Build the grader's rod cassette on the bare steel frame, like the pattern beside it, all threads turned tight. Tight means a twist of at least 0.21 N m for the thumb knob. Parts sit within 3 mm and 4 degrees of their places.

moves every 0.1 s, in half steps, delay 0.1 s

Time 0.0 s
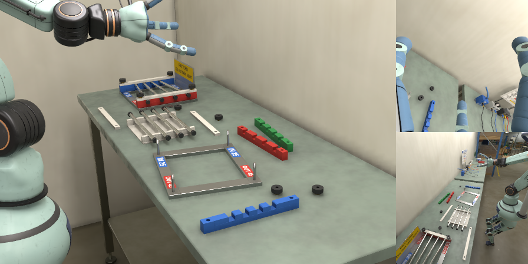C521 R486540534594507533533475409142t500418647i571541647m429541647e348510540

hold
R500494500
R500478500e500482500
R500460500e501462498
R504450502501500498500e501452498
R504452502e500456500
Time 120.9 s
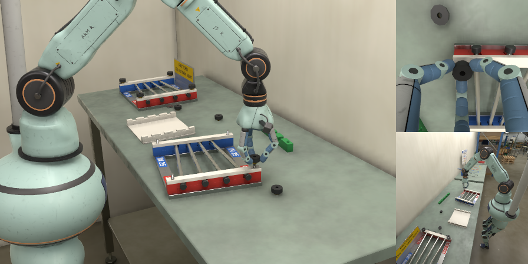C521 R529632546500600500404500527023t500480646i518510646m484509645e463514549

hold
R500506500
R500512500500508500500
R500510500500550500500m511495495
R500502500500594500500
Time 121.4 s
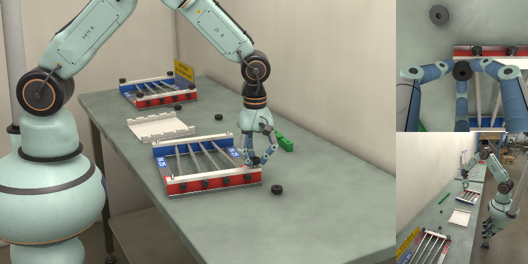C521 R529634546500600500404500530023t500480646i518510646m484509645e464514549

R498500499500616500500
R498502499500620500500
R500502500500620500500
R500500500500620500500
R498500499500620500500
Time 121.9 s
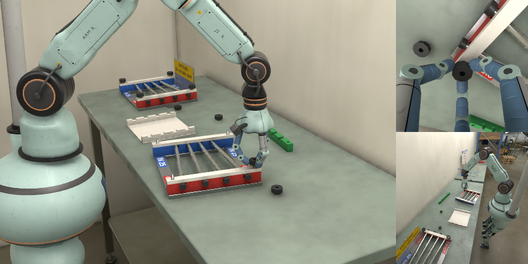C521 R529634546500600500474500597023t500480646i518509646m484510645e464515548

R497500501501620498500
R499500502501620498500i486494494m511493495
R499500502500620500500
R499500502500620500500
R500500500500620500500
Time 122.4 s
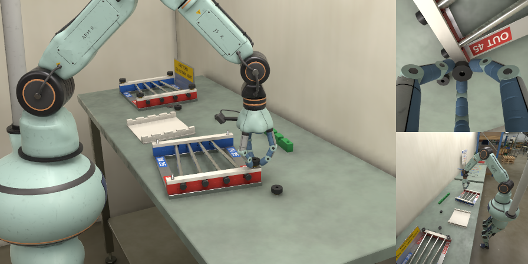C521 R528634546500600500576500565024t500480646i517510646m483509646e464514549

R500500500500620500500
R500500500501620498500
R500500500501620498500
R500500500503620499500
R500500500502620501500
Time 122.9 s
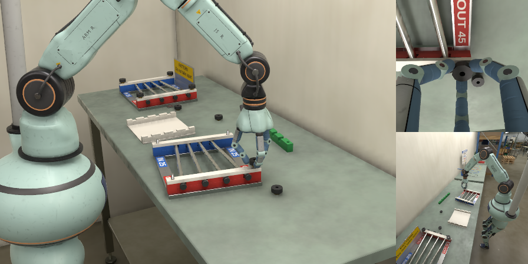C521 R528634546500600500592500460024t500480646i517510646m483509646e464514549

R500500500500618500500t500509497i488493494m513494494
R500500500500620500500
R500500500501620498500
R500500500501620498500
R500500500500620500500
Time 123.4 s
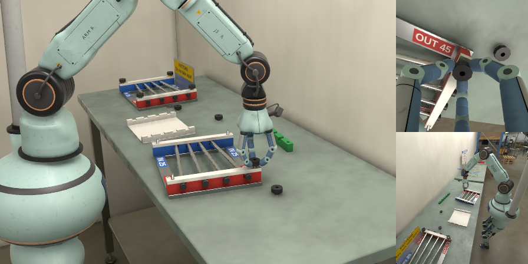C521 R528634546500600500504500400024t500480646i517510646m484510646e464514548

R500500500500620500500
R500500500500620500500
R498500499500620500500i487495493m511493494
R498500499500612500500
R498500499500570500500
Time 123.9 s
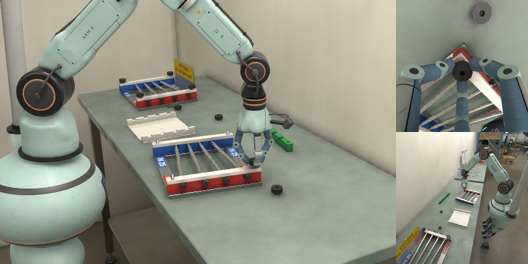C521 R528634546500600500412500453024t500480646i518509646m484510646e464514548

R498500499500524500500
hold
hold
R498500499500502500500t500507497i490496496m509496496
R498500499500494500500t500502499i497499499m503499499
